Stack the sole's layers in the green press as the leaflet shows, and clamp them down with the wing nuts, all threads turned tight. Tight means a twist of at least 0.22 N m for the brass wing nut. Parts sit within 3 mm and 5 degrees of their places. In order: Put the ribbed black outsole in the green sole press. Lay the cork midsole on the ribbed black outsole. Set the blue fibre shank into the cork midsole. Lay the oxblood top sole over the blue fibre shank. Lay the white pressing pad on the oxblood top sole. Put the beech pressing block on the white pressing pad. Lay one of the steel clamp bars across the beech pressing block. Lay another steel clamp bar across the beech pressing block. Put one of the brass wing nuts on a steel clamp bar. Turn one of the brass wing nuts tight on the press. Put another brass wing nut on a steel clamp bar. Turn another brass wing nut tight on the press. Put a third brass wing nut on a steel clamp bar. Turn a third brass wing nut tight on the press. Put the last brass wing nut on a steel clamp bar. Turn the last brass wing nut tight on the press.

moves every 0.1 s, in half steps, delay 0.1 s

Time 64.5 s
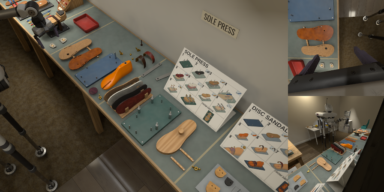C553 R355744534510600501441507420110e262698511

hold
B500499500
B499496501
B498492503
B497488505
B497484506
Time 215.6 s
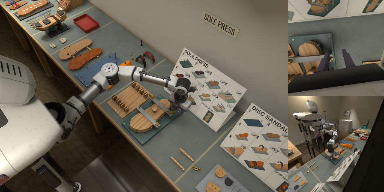C553 R547779425500600500579500438040e458721448

R455500467500464498500
R450500497500464498500
R463500532500464500500
R482502557498464502500
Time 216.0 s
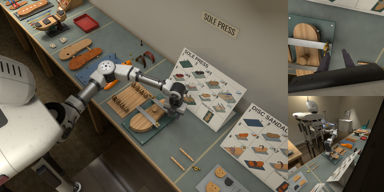C553 R539779420501600501591500460039e454720450

R509500567500464502500e489496505
R530500565500464500500
R547500535500466500500
R550502501500466500500
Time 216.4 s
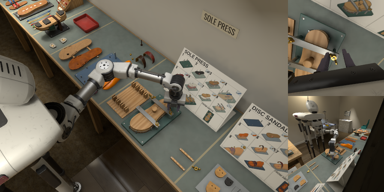C553 R541779432500600500599500484040e452720452

R538500464502466500500
R516500445502464498500
R485500446500464498500e496488502
R463500464500464498500
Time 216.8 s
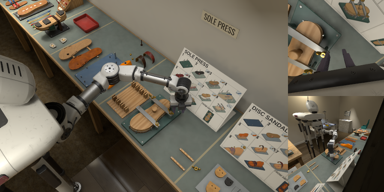C553 R547779426500600500600500508039e459721447

R451500503500464500500
R453502531498466500500
R466502559498464502500
R485502569500464502500e472494515
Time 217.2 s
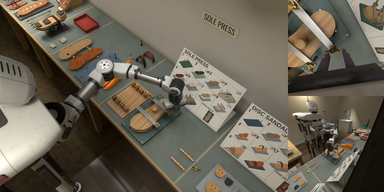C553 R538779427501600500595499532039e452719452

R516500560500464500500
R539500534500466500500
R551500495500466500500
R546502464502466500500
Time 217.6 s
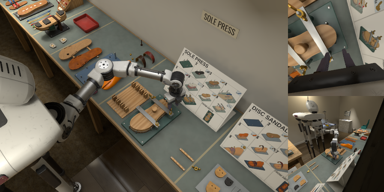C553 R542779436500600500584500555040e451719452

R521500448502464498500
R491500449500464498500e502490498
R461500470500464500500e472486517
R444500496498466500500e455490530
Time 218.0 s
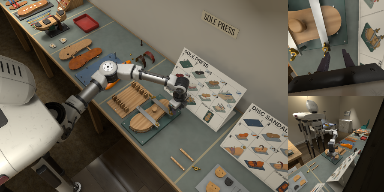C553 R544779428500600501567499574039e457719449

R439502526498464500500e440490536
R445500547498464500500
R474500558500464502500
R509500551500466502500
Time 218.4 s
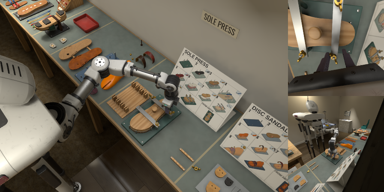C553 R533779433501600500547500588040e446716455

R543502528500466500500
R558502502500464500500
R547502473502464500500
R525500454502464498500e528492481
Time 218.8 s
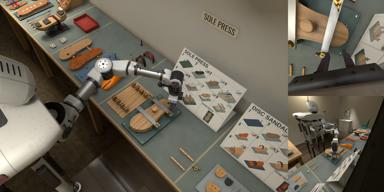C553 R541780437499600499524501597039e451718452

R489500453500466498500e498486500
R460498462500464498500e468482517
R435500483498464500500e449486529
R434500499498468500500
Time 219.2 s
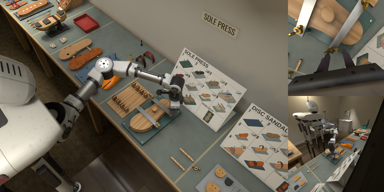C553 R538780429500600501499499600039e452716452

R474502499498478500500
R521506486
R536514483500500502500
R517516492
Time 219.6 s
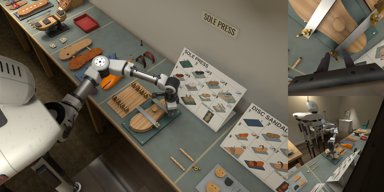C553 R535781428500600500486500599040e447715454

R502510500
hold
hold
hold
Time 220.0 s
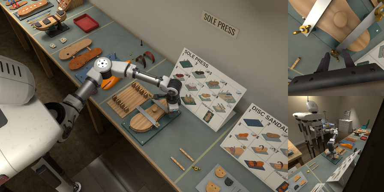C553 R536782427500600500487500599040e450717453

hold
R500500500500542500460e500500500
R502500500500582500500
R502500500500606500500e504510500
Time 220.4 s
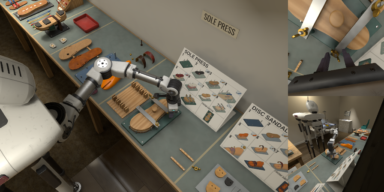C553 R536782427500600500505500600040e450717453

R502500500500608500500
R500500500500608500500e502504500
R500500502502608500500
R502500502502608500500
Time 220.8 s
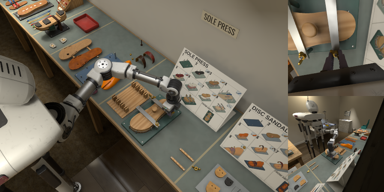C553 R537782427500600500571500570016e450719453

R502500502500608500500e502506500
R502500502500608500500
R502500502500608500500
R502500502500608500500e502508500
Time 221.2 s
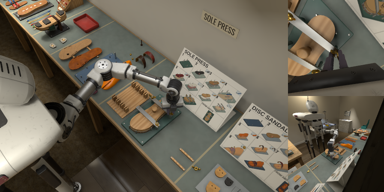C553 R536782427500600500600500503016e450720453

R502500502500600500500
R502500502502566500500
hold
R502500502500508500500
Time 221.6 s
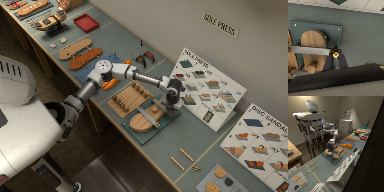C553 R536782427500600500586500450016e450722453

hold
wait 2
R502500500500502498520
hold
hold
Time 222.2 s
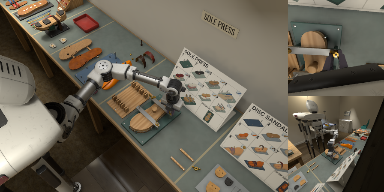C553 R536782427500600500586500449016e450722454

R502500502500502500500
hold
hold
R500492498
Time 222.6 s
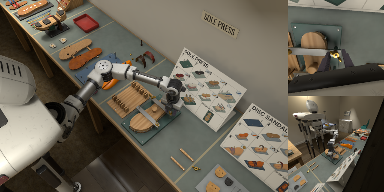C553 R537782428500600500585500448036e450722454

R500480498
R503462492500494500500e505474494
R508446479500484500500
R519448452500468500500
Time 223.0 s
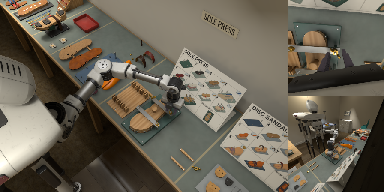C553 R537777427500600500587500450036e450720453

R533472415500448500500
R543492390500434500500e565486448
R546500380500430500500e568486440
R546500382500428500500e569490435
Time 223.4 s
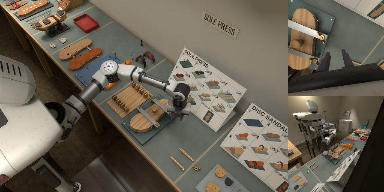C553 R544772409500600500599500485036e459716446

R546502382500428498500e569494429
R546506386500428498500e566494424
R543510390500430498500
R538522399500432500500
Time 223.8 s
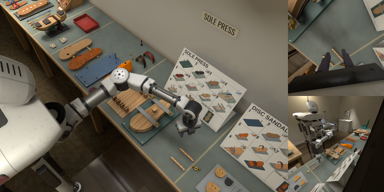C553 R553773386500600500594500534036e473714432

R536534405498436500500
R535546415498438500500e541522432
R532556423500440498500e535522435
R527558432500446498500
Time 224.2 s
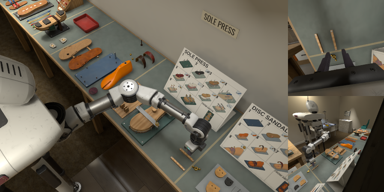C553 R561780367499600500570501571036e483718418

R522556442500452498500
R519546456500462500500
R513532469500474500500
R508516483500486498500
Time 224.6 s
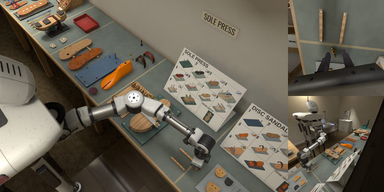C553 R565791357499600500545500589036e489723406

R503506492500494498500
hold
hold
hold
hold
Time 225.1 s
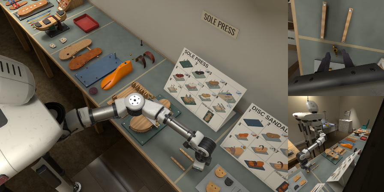C553 R566792355500600500541500591036e490725404

R500510500
R500524498500498500500
R500540496e500516496
R500548496500496500500e503516492
R500538496e500516496
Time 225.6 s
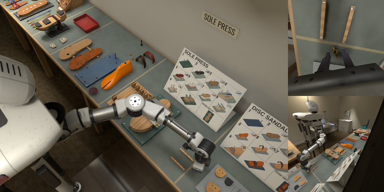C553 R566796355500600500540500592036e490727403

R500522498
R500510500
R500510500
hold
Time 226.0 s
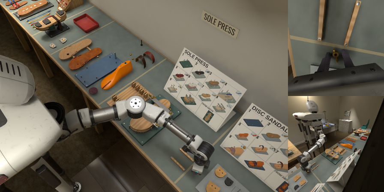C553 R566801354500600500539500592036e490729403

R500510500500500500500
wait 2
R500506500
R500504500502500500464
R500502500
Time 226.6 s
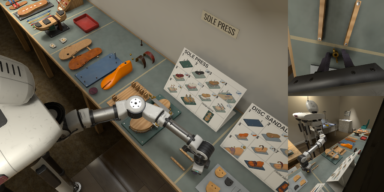C553 R566801354500600500539500592036e490729403

hold
hold
hold
hold
